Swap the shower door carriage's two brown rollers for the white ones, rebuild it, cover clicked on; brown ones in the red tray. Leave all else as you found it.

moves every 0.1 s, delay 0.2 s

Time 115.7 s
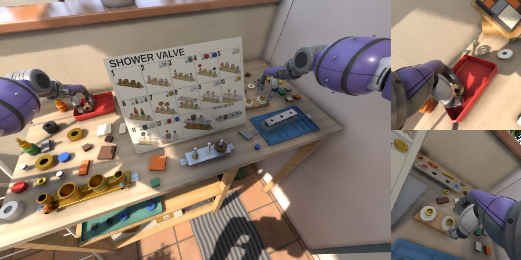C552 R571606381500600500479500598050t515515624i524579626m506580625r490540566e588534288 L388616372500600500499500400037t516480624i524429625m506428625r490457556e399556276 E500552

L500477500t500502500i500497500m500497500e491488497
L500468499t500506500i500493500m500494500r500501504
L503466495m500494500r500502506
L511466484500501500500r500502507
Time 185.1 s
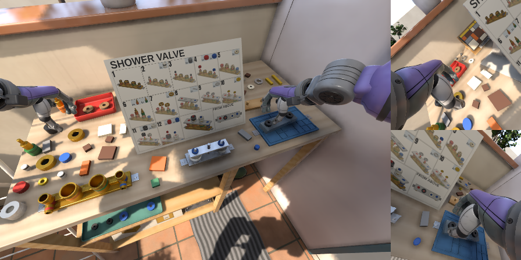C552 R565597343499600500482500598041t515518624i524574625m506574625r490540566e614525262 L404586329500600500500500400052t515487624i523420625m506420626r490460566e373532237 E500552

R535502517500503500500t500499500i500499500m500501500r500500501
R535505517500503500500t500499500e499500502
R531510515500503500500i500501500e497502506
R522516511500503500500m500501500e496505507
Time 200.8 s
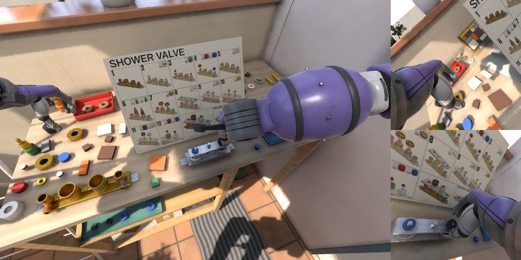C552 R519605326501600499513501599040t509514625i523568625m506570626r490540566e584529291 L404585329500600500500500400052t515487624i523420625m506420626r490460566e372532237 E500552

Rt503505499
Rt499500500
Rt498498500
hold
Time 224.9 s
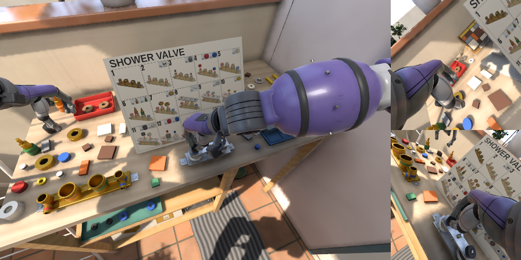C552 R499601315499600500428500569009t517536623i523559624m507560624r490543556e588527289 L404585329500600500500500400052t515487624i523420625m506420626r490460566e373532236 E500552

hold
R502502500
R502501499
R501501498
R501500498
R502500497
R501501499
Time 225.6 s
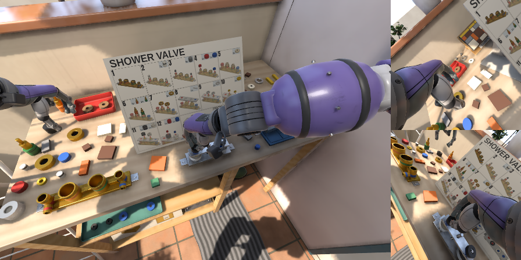C552 R500601315499600500428499569009t517537623i523560624m507561624r490543556e589528288 L404585329500600500500500400052t515487624i523420625m506420626r490460566e373532236 E500552

R500502500t500504498m499495498
R500503499
R501504499
R501500500500500500500
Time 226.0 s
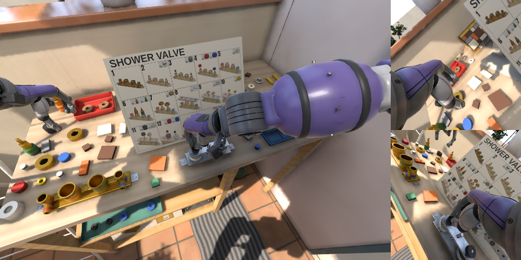C552 R500601315499600500428499569002t516544620i523560624m506561624r490543556e588528288 L404585329500600500500500400052t515487624i523420625m506420626r490460566e373532236 E500552

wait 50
R500500499
R500498499t500497501i500499500m500499500r500500501
R500497499t499490503i500504501m500505501r500499504
R499497499t499482504i500509501m501511502r500497507
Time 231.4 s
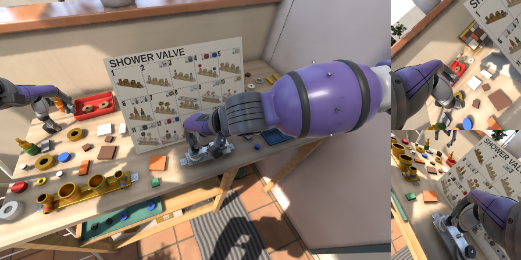C552 R500601315499600501428499569001t516543620i523560624m506558623r490543556e589528288 L404585329500600500500500400052t515487624i523420625m506420626r490460566e373532236 E500552

R498498498499500499500t499482503i500511501m501512502r500499506
Rr500499506
Rm500503500r500500504
hold
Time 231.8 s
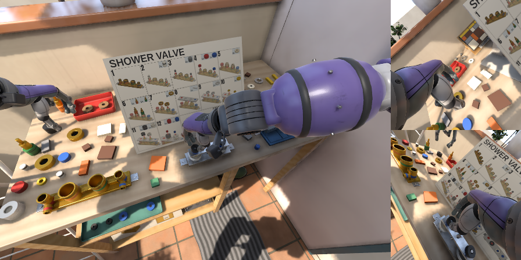C552 R499600314500600500428500569028t515526624i523569625m507569625r490541563e588527289 L404585329500600500500500400052t515487624i523420625m506420626r490460566e373532236 E500552

R500501500
R499503500
R499506500
R500507500
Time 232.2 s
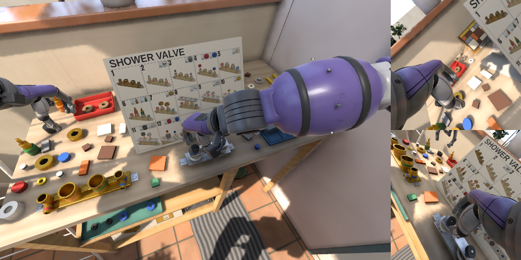C552 R499600314500600500428500569033t515522624i523571625m506571625r490540566e588527289 L404585329500600500500500400052t515487624i523420625m506420626r490460566e372532236 E500552

R500507500
R500504500
hold
hold
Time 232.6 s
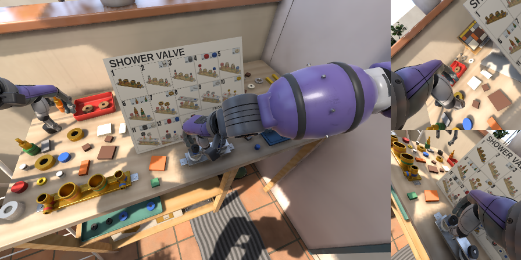C552 R499603314500600500428500569033t515522624i523571625m506571625r490540566e587529289 L404585329500600500500500400052t515487624i523420625m506420626r490460566e372532236 E500552

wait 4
Rt500502500i500499500m500499500
Rt500507499i500497499m500497499r500500498
Rt500502500i500499500m500499500r499500500
Rt500499500i500501500m500501500r500500501
Rr500500501
R499500500
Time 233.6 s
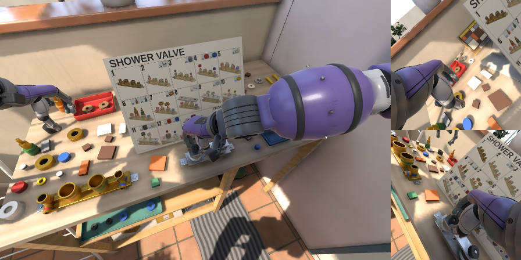C552 R499603314500600500428500569030t515525624i523570625m506570625r490540566e587529289 L404585329500600500500500400052t515487624i523420625m506420626r490460566e373532236 E500552

R495502504
R489503507
R481502502
R479501493t501504500
R499501484t502509500e502501499
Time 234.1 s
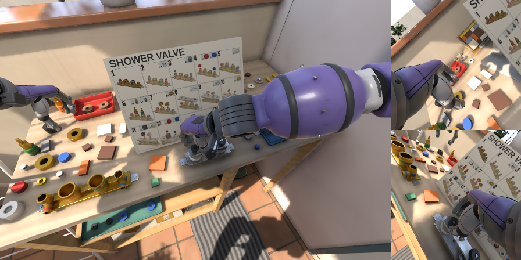C552 R496604316500600499428501569039t514517624i523571625m506571625r490540566e583530291 L404585329500600500500500400052t515487624i523420625m506420626r490460566e372532236 E500552

R524500479t501507500
R532500490t500502500
R527500506t500499500
R527502515m498490498
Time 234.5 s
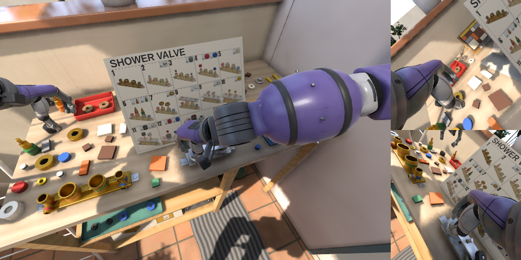C552 R499604309500600500428500569034t515524624i523571625m507575626r490540566e589531288 L405585329500600500500500400052t515487624i523420625m506420626r490460566e373532236 E500552

R526503517i499496500m498486498
R504503517m499487497e495494504
R477502516i498482499m500497500
R466500508i499489498m500501500
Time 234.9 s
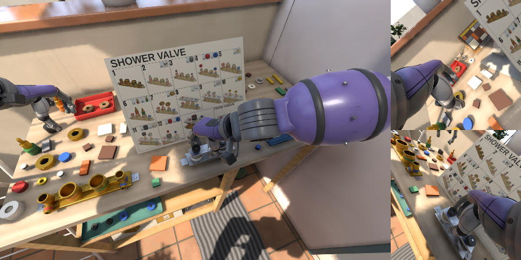C552 R507604315500600500428500569037t515523624i524579626m506570625r490540566e593528285 L405585329500600500500500400052t515487624i523420625m506420626r490460566e373532236 E500552

R472500498i500498499
R477499490i500503500
R480499485t506508500
R499500480t508513499e504503498
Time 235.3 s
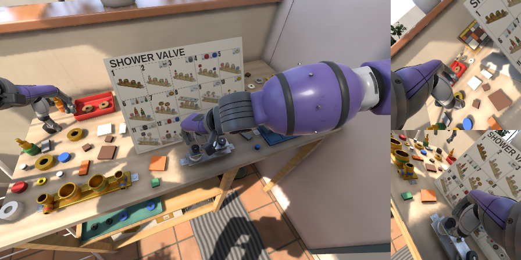C552 R496604317501600499428501569039t509514625i523566625m506570625r490540566e583530292 L404585329500600500500500400052t515487624i523420625m506420626r490460566e372532236 E500552

R523501479t504511499e525499487
R532500490t501502499
R528499506t499499500
R527502515t499497500
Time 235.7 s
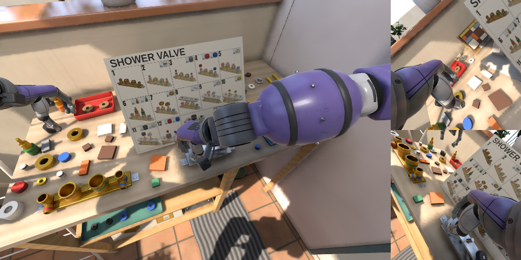C552 R498604309500600500428500569031t516526624i523570625m507575626r490540566e589530288 L405585329500600500500500400052t515487624i523420625m506420626r490460566e373532236 E500552

R525503518m498485498
R504502518i497487499m499486497
R478502515i498484499m500497500e475500517
R467501507i499490498m500501500e470501519
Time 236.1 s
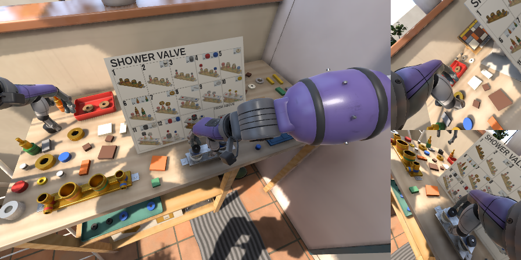C552 R507604315500600500428500569036t516523624i524579626m506570625r490540566e593528285 L405585329500600500500500400052t515487624i523420625m506420626r490460566e373532236 E500552

R471500498i500498500m501503501e476503514
R477500491t500501500i500502500e481505510
R480499486t506508500
R499499480t507513500m500501500
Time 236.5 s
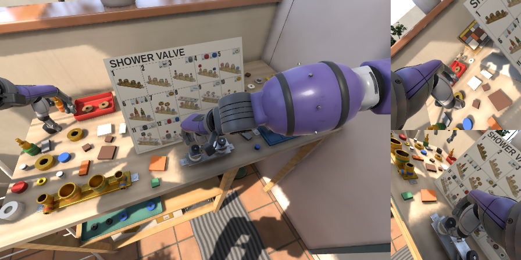C552 R494604316501600499428501569040t510513624i523568625m506570625r490540566e582529292 L404585329500600500500500400052t515487624i523420625m506420626r490460566e372532236 E500552

R523501478t504511500
R532500491t500502500i500501500
R527500507t499498500
R527502516m498491498e518490488
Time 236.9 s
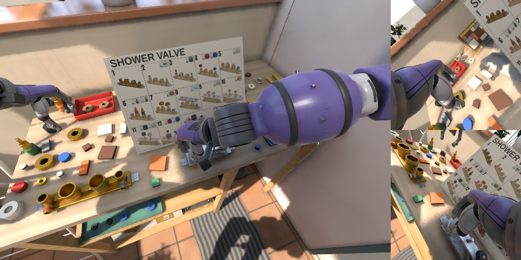C552 R498604309500600500428500569031t517526624i523570625m507575626r490540566e589531288 L405585329500600500500500400052t515487624i523420625m506420626r490460566e373532236 E500552

R525502517m498485497
R505502518i497488499m499486496
R478502516i497483499m500497499
R467500507i499489499m500502501
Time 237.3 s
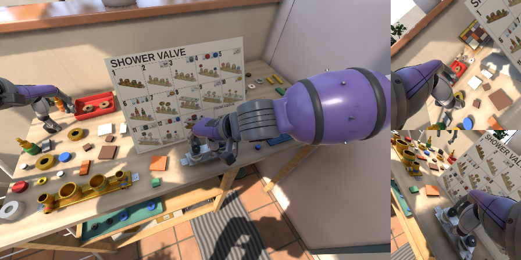C552 R507604315500600500428500569036t515523624i525579626m506570625r490540566e593528285 L404585329500600500500500400052t515487624i523420625m506420626r490460566e373532236 E500552

R471500498i500498500
R476500491i501502500e482504510
R477500488t506507500i501504501e482504509
R483500492t507513500e488503506
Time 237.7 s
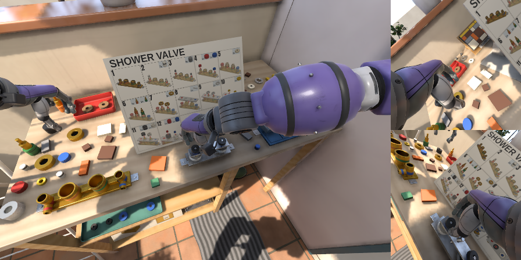C552 R496605317501600499428501569039t509514625i523567625m506570625r490540566e582530292 L404585329500600500500500400052t515487624i523420625m506420626r490460566e372532236 E500552

Rt504513499
Rt501503500
R501499500t499499500
hold
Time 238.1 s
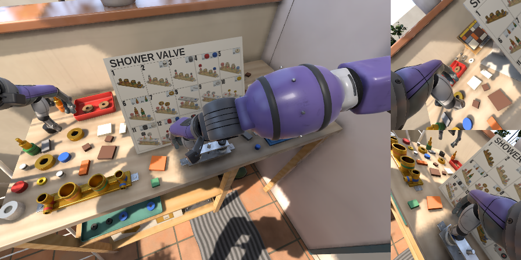C552 R490604314500600499428501569030t516526624i524570626m506570625r490540566e579530293 L405585329500600500500500400052t515487624i523420625m506420626r490460566e373532236 E500552

hold
R516500489
R532500480
R533500490
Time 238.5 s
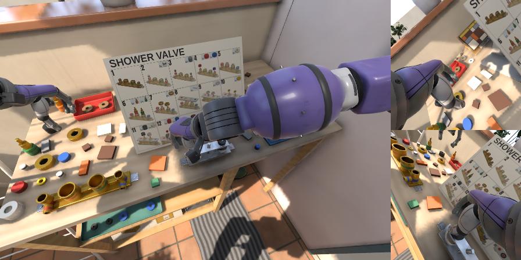C552 R491604314500600500428500569031t515524625i524570626m506570625r490540566e582530292 L404585329500600500500500400052t515487624i523420625m506420626r490460566e373532236 E500552

R527500506e523492486
R527501515m499491498e518489488
R525502517m499485497e515491490
R504503518m499487497e494497504
